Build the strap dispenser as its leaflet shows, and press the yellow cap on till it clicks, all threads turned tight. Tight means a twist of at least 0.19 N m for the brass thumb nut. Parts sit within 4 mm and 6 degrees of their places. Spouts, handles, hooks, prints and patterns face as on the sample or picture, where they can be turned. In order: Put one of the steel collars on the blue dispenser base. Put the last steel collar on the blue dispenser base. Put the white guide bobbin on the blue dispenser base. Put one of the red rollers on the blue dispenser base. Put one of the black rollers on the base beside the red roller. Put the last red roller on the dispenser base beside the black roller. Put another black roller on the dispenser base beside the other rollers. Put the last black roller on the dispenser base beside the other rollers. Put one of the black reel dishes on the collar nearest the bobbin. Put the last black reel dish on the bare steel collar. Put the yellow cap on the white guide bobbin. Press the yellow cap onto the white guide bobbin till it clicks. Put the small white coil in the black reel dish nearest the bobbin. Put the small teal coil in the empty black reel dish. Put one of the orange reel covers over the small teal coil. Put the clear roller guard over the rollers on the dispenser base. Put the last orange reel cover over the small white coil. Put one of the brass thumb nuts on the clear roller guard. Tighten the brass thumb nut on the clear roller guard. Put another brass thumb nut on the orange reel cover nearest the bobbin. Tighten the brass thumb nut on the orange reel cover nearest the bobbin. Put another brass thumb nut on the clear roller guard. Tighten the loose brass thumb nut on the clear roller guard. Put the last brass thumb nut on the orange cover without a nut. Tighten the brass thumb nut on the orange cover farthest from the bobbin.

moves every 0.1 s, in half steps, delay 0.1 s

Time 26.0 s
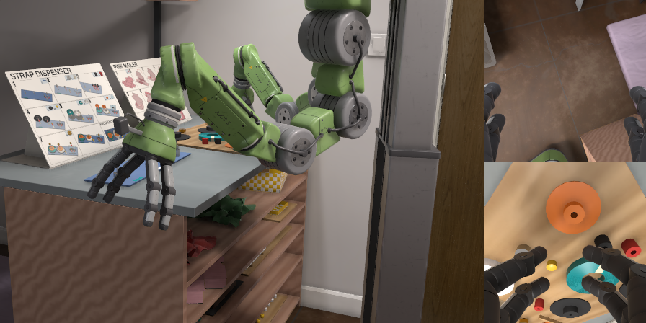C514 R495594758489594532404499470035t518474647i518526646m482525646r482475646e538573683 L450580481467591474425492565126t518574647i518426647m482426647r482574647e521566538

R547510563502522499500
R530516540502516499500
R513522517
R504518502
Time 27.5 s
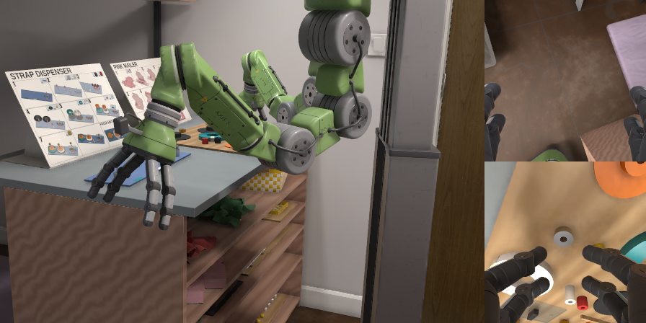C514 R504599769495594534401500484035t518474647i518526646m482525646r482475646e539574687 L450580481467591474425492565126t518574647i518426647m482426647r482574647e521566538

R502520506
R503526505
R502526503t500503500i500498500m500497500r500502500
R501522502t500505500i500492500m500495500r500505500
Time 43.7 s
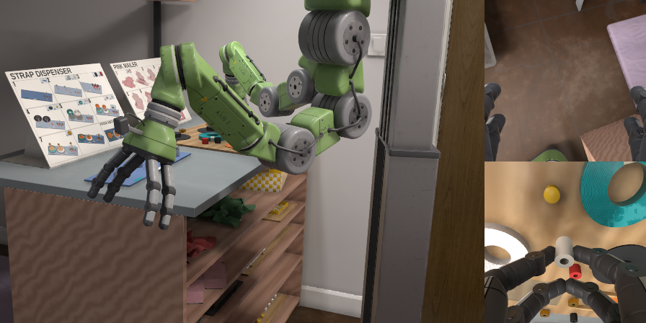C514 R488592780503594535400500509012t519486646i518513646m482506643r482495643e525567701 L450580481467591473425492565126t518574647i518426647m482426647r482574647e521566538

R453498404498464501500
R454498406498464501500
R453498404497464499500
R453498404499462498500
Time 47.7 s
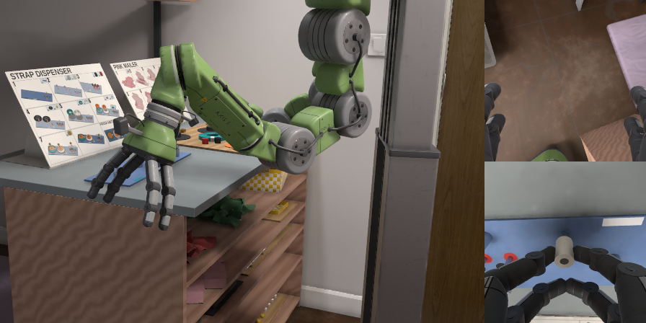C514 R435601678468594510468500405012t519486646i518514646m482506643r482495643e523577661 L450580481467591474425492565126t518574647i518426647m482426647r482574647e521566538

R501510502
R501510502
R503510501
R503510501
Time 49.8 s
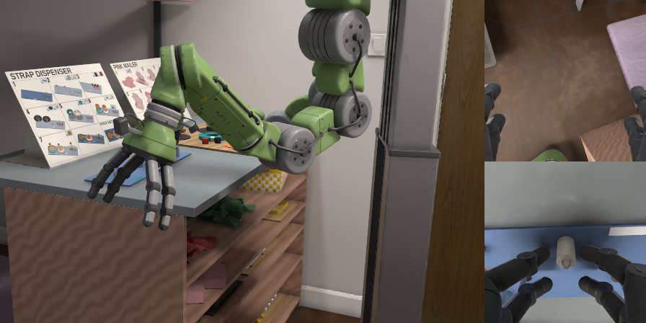C514 R435605679468594510468500405029t519478646i518522647m482522646r482478646e525579661 L450580481467591474425492565126t518574647i518426647m482426647r482574647e521566538

R503482501
R504462502t500498500i500502500m500502500r500498500
R508444521
R515438542500504500500r500498500
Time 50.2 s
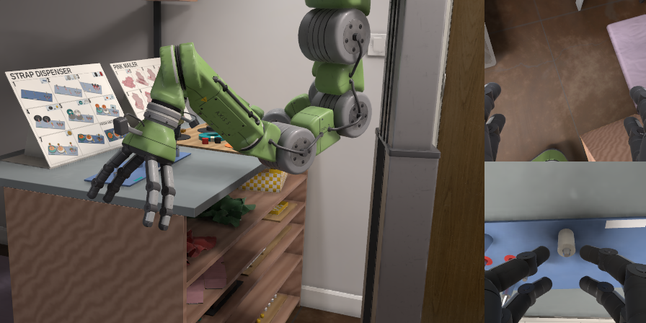C514 R436597681467594511468500405032t519476646i518524647m482524646r482476646e523576662 L450580481467591474425492565126t518574647i518426647m482426647r482574647e521566538

R525458569500506500500
R534486590500508500500
R536500598502508499500
R535500599502508499500
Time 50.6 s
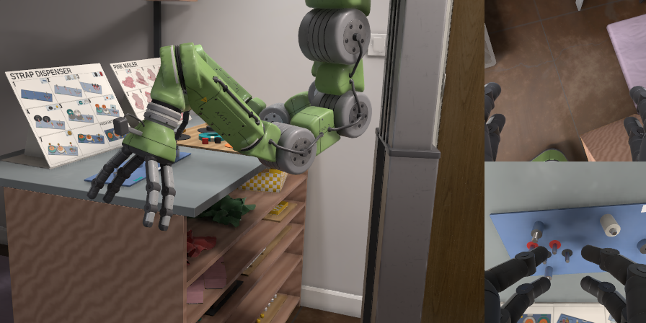C514 R443592698468594512463500407033t519476646i518524647m482524646r482476646e524574668 L450580481467591474425492565126t518574647i518426647m482426647r482574647e521566538

R533500597500508500500
R535500596501508502500
R535502596503510501500
R536502598502510499500
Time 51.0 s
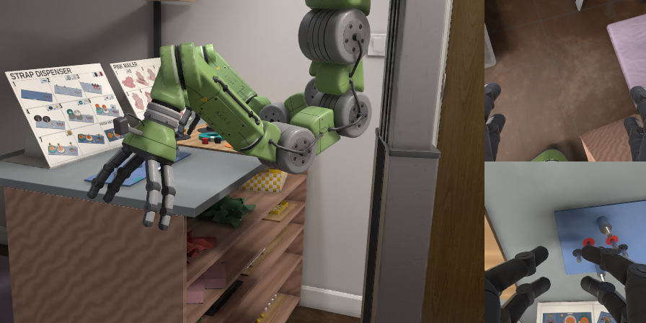C514 R450593719469594515457500410033t519476646i518524647m482524646r482475646e526574675 L450580481467591474425492565126t518574647i518426647m482426647r482574647e521566538

R536502598500508500500
R535502596500508500500
R533500593503508501500
R530500585503508501500
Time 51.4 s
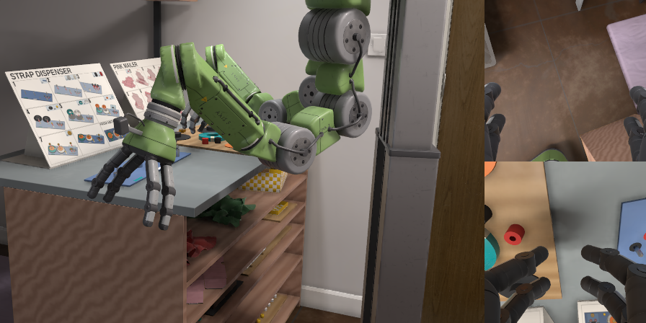C514 R458593741469594516452499412033t519476646i518524647m482524646r482475646e526572684 L450580481467591474425492565126t518574647i518426647m482426647r482574647e521566538

R526506571502506499500
R522512553502506499500
R513520527
R505520508
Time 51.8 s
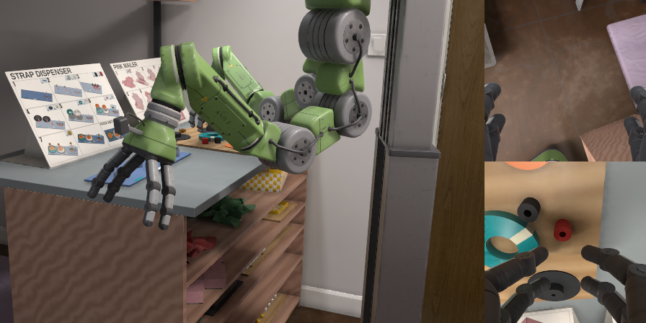C514 R463596753471594518449500414033t519476646i518524647m482524646r482475646e526571689 L450580481467591474425492565126t518574647i518426647m482426647r482574647e521566538

R502512499
hold
hold
hold
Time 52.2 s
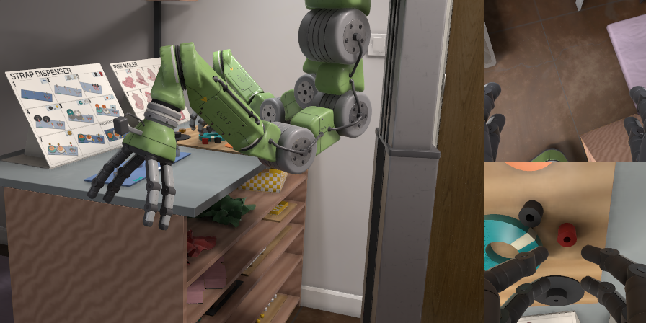C514 R463598753471594518449500414033t519476646i518524647m482524646r482475646e527572689 L450580481467591474425492565126t518574647i518426647m482426647r482574647e521566538

hold
hold
hold
R501500497
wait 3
R502506499
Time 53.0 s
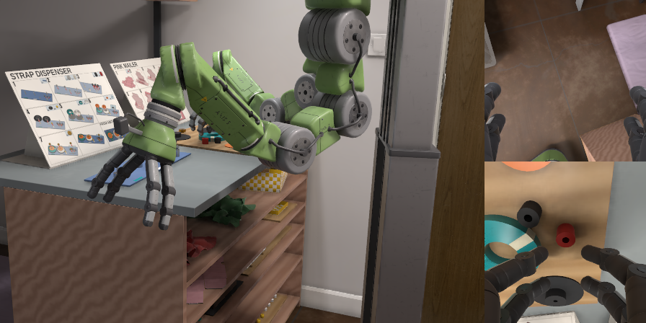C514 R462598752471594518449501414033t519476646i518524647m482524646r482475646e527572689 L450580481467591474425492565126t518574647i518426647m482426647r482574647e521566538

R502514499498500501500
R502522499
R502522499t500502500i500497500m500498500r500502500
R502518499t500505500i500494500m500493500r500505500
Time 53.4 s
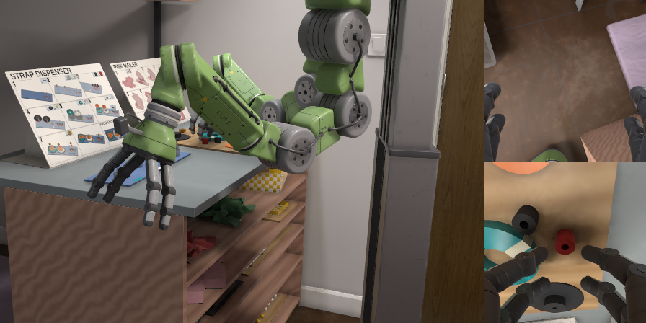C514 R462603752470594517449500414032t519476646i518524647m482524646r482476646e528574688 L450580481467591474425492565126t518574647i518426647m482426647r482574647e521566538

R502514499m500496500
Rt500505500i500494500m500496500r500505500
Rt500505500i500495500m500496500r500505500
Rr500505500
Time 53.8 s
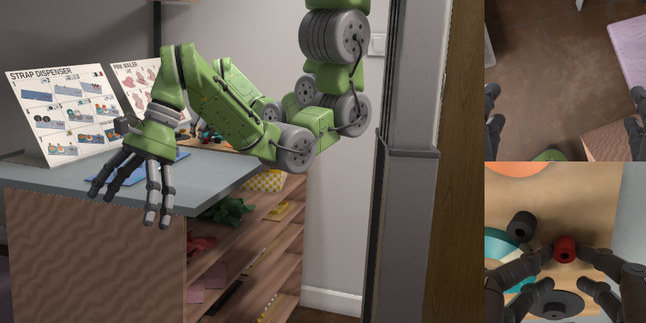C514 R462605752470594517449500414019t519482647i518518647m482518646r482482646e528575687 L450580481467591474425492565126t518574647i518426647m482426647r482574647e521566538

R502500499t500499500i500499499m500496500r500505500
Rt500499500i500499499m500496500r500505500
Rm500496500r500505500
Rm500496500r500505500
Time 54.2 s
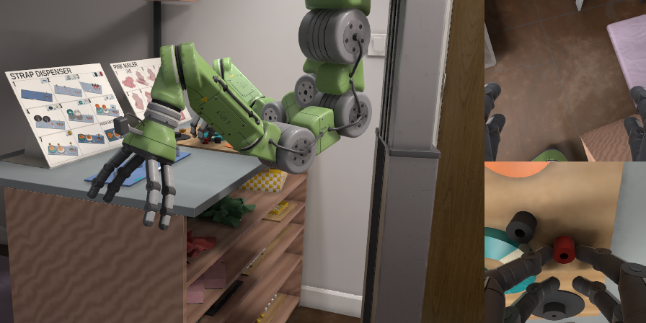C514 R462605752470594517449500414020t519481647i518517647m482514646r482488647e528575687 L450580481467591474425492565126t518574647i518426647m482426647r482574647e521566538

Rm500496500r500505500
Rm500496500r500505500
Rm500496500r500505500
Rm500496500r500504500
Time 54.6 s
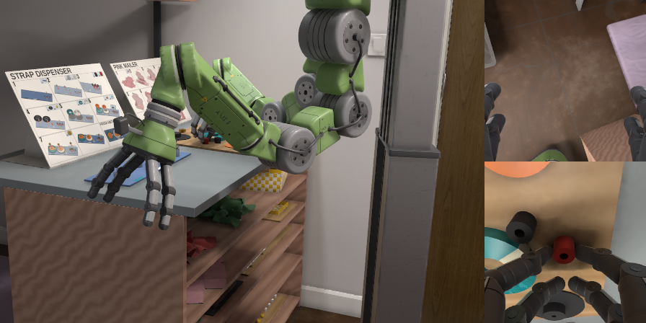C514 R462605752470594517449500414020t519481647i518517647m482509646r482493647e528575687 L450580481467591474425492565126t518574647i518426647m482426647r482574647e521566538

Rm500496500
Rt500503499i500496499m500497499r500504498
Rt500509497i500487496m500489495r500512494
Rt500515494i500479491m500481489r500520488
Rt500516493i500478490m500479488r500522487
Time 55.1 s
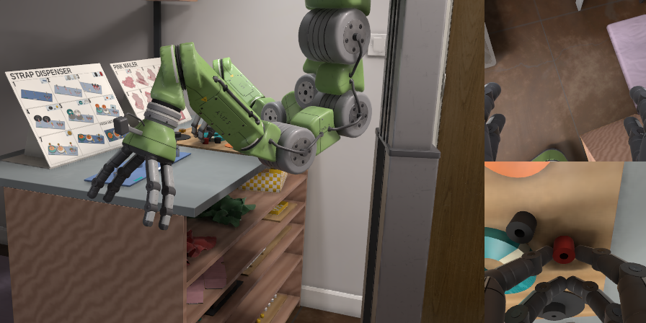C514 R462605752470594517449500414016t519483646i518515646m482507646r482495646e528575687 L450580481467591474425492565126t518574647i518426647m482426647r482574647e521566538

Rt500516493i500478490m500479488r500522488
hold
hold
R502478499
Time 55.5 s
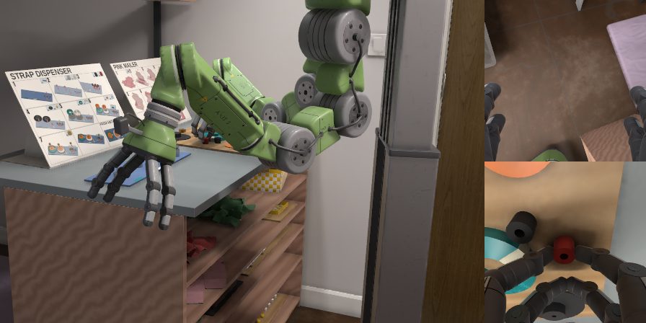C514 R462605752470594517449500414015t519484646i518515646m482506646r482496646e528575687 L450580481467591474425492565126t518574647i518426647m482426647r482574647e521566538

R498458494
R483448470500498500500
R471450443500496500500
R459468421500494500500
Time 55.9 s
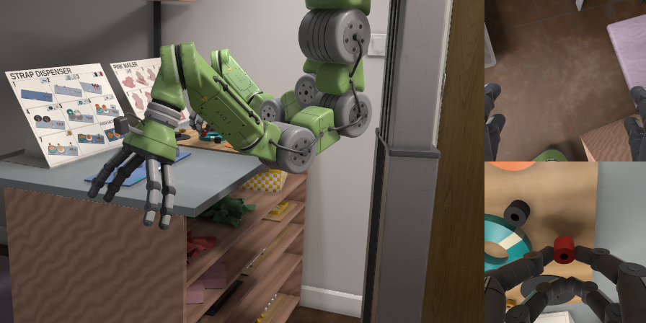C514 R459595746470594517450500413015t519484646i518515646m482506646r482496646e525572686 L451580481467591473425492565126t518574647i518426647m482426647r482574647e521566538

R451488408500492500500
R448498403500492500500
R449500405498494501500
R449500405498494501500
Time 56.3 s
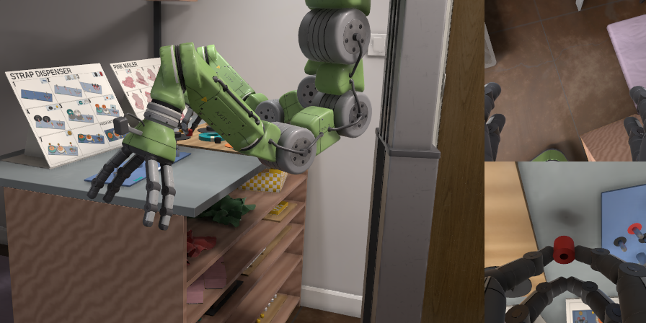C514 R447594725469594516454500411015t519484646i518515646m482506646r482496646e522573678 L450580481467591474425492565126t518574647i518426647m482426647r482574647e521566538

R450500406498492501500
R454500413498492501500
R459502424500494500500
R469506439500496500500
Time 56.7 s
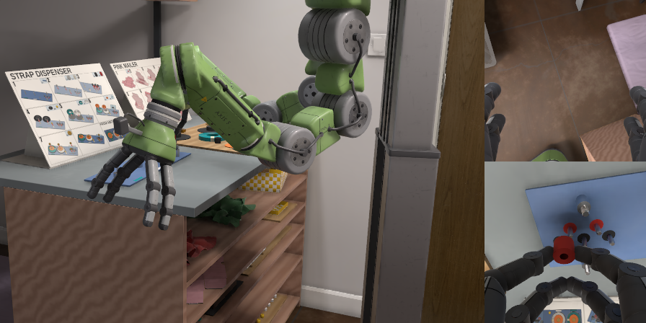C514 R436594706469594514459500409015t519484646i518515646m482506646r482496646e518573672 L450580481467591474425492565126t518574647i518426647m482426647r482574647e521566538

R478512457498496501500
R489518479
R498520494
R503514501
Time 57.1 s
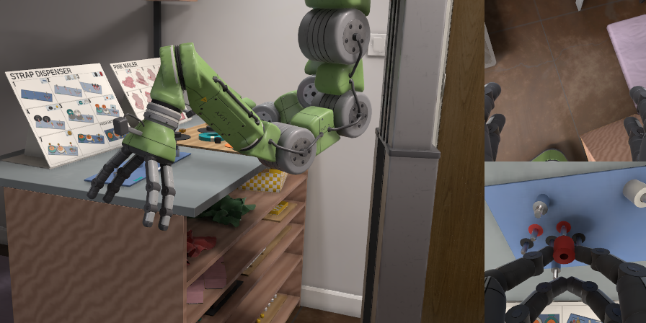C514 R432598700468594513461500408015t519484646i518515646m482506646r482496646e517574669 L450580481467591474425492565126t518574647i518426647m482426647r482574647e521566538

R504504502
hold
hold
hold
R503502501
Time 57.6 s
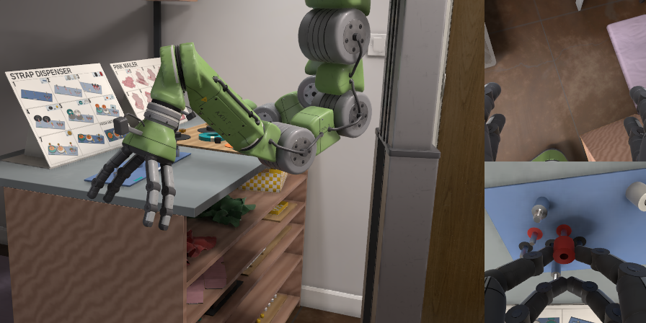C514 R432599700468594513461500408015t519484646i518515646m482506646r482496646e517575669 L450580481467591474425492565126t518574647i518426647m482426647r482574647e521566538

R503504501
R501504502
R501504502
R503508501
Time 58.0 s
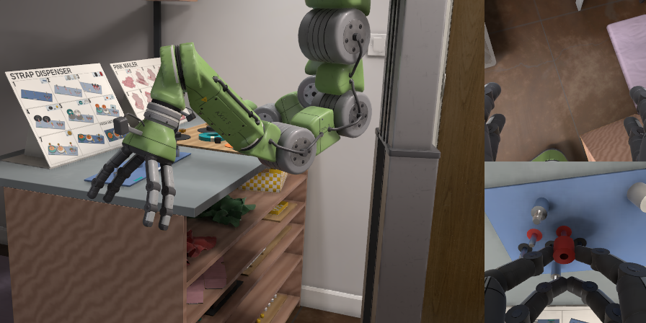C514 R432600700468594513461499408015t519484646i518515646m482506646r482496646e517575669 L450580481467591474425492565126t518574647i518426647m482426647r482574647e521566538

R503510501
R502510499
R502508499
R503508501
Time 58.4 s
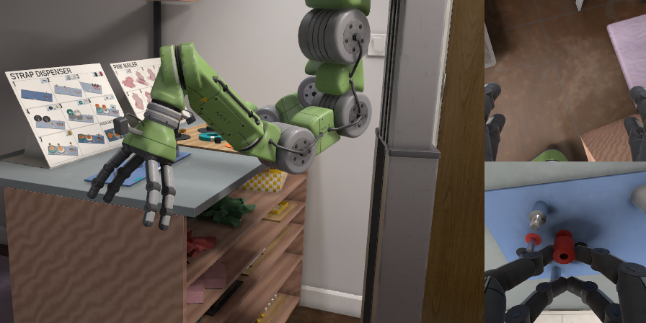C514 R432602700468594513461500408015t519484646i518515646m482506646r482496646e518576669 L450580481467591474425492565126t518574647i518426647m482426647r482574647e521566538

R503510501
R501510502
R501510502t500511496i500483493m500484492r500517492
Rt500504499i500494498m500494498r500506498
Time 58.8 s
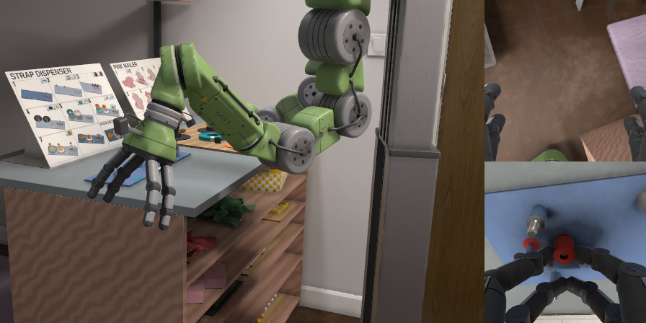C514 R432605700468594513461500408015t519484646i518515646m482506646r482496646e519577669 L450580481467591474425492565126t518574647i518426647m482426647r482574647e521566538

R503502501t500499500i500501500m500501500r500499500
Rt500499500m500501500
Rt500498499i500502499m500501499r500499499
Ri500502499m500502499r500498499
Rt500495500i500506500m500507500r500493500
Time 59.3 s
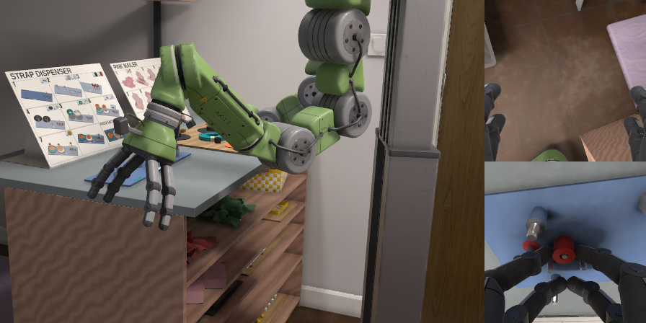C514 R432605700468594513461500408020t519481646i518517646m482509646r482494646e519577669 L450580481467591474425492565126t518574647i518426647m482426647r482574647e521566538

Rt500494501m500512501r500486501
Rt500497501i500503501m500511501r500486501
R503496501t500501500
R503480501
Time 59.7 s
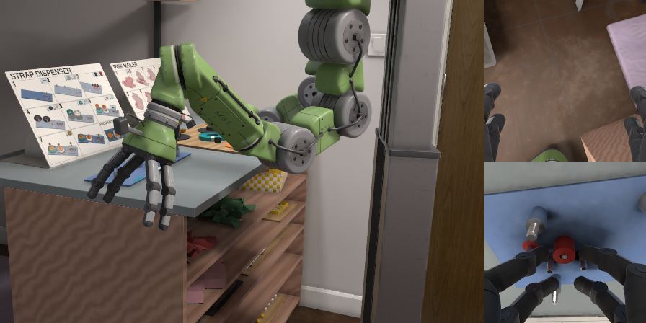C514 R432605700468594513461500408030t519476647i518522646m482520647r482481647e519577669 L450580481467591474425492565126t518574647i518426647m482426647r482574647e521566538

R505460504t500499500i500502500m500504500r500496500
R513442517501504502500
R528434537501510502500i500502500
R545456559502516503500
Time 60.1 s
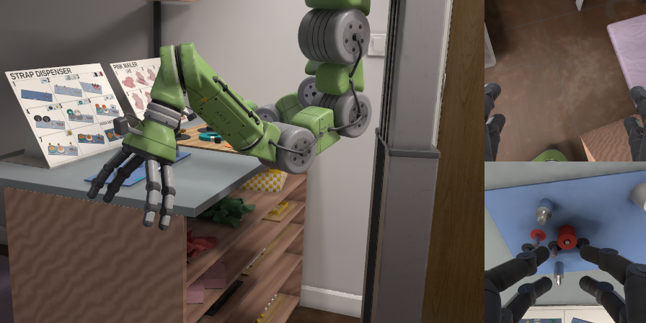C514 R434595703467593514459500409032t519476646i518524647m482524647r482476647e518573671 L450580481467591474425492565126t518574647i518426647m482426647r482574647e521566538

R558486579502518503500r500499500
R563500588502520503500
R563502588503522505500
R562502586505522504500
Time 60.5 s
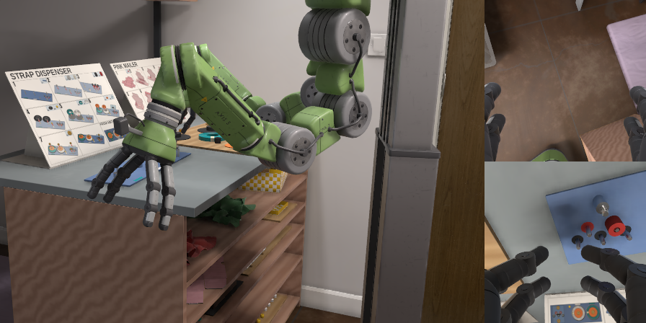C514 R447592720467592520446499416032t519476647i518524647m482524647r482475647e525575675 L451580481467591474425492565126t518574647i518426647m482426647r482574647e521566538

R564504585505522504500
R565502587505522504500
R564502585505522504500
R562502582505520504500
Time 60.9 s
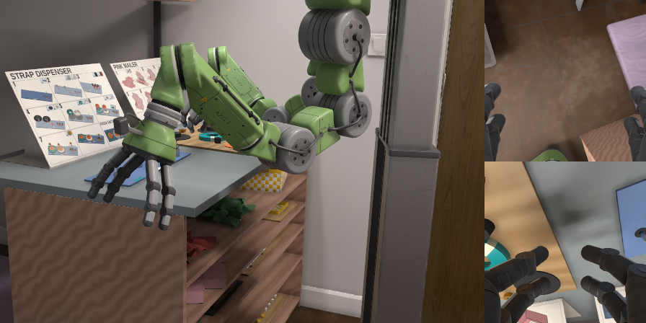C514 R461592739468590529433500426032t519476647i518524647m482524647r482475647e530577679 L450580481467591474425492565126t518574647i518426647m482426647r482574647e521566538

R559502578505520504500
R549506566504518502500
R538514549504512502500
R522520527503506501500
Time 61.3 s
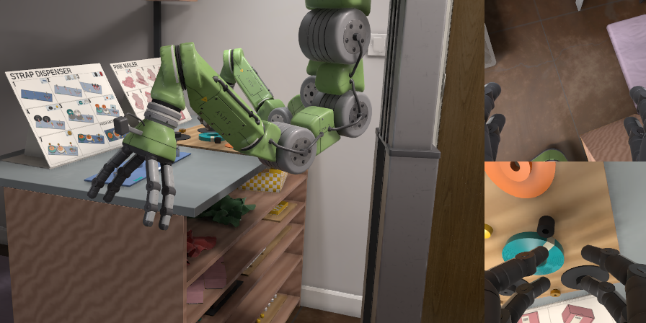C514 R473594755470589535424499436032t519476647i518524647m482524647r482475647e534579682 L451580481467591474425492565126t518574647i518426647m482426647r482574647e521566538

R507522507
R503514501
hold
hold
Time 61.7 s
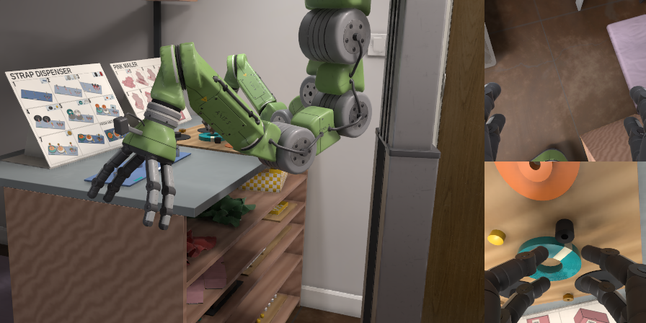C514 R474598757470588536423500437032t519476647i518524647m482524647r482475647e535580682 L450580481467591474425492565126t518574647i518426647m482426647r482574647e521566538

R502498499
R502500499
R502508499
R500516500
R500520500
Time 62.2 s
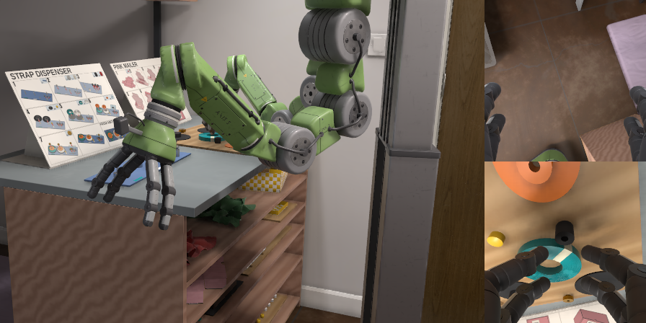C514 R474599757470588536423500437032t519476647i518524647m482524647r482475647e535580681 L450580481467591474425492565126t518574647i518426647m482426647r482574647e521566538

R502522499t500503500i500497500m500497500r500503500
R502522499t500505500i500495500m500495500r500506500
R503514501t500505500i500495500m500495500
R503506501t500505500i500495500m500495500r500506500
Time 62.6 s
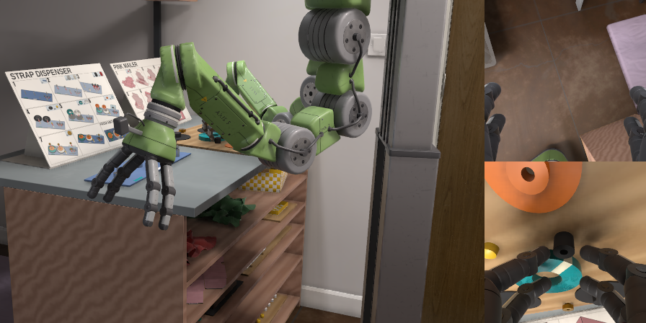C514 R474604757470588536422500437025t519480647i518521647m482521647r482479647e536582680 L450580481467591474425492565126t518574647i518426647m482426647r482574647e521566538

Rt500505500i500495500m500495500r500505500e503494493
Rt500504499i500494498m500494498r500506498
Rt500509497i500486495m500487495r500514495
R502500499t500514494i500478491m500480491r500520491
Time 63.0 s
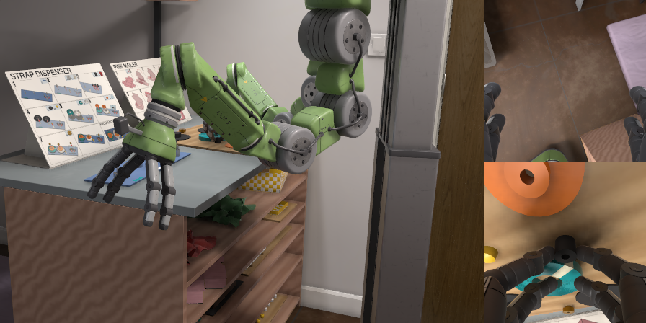C514 R474604757470588536422500437017t519484647i518517646m482515646r482486646e536581680 L450580481467591474425492565126t518574647i518426647m482426647r482574647e521566538

Rt500515493i500478490m500482492r500518491
Rt500517493i500478490m500487494r500513494
Rm500488495
hold
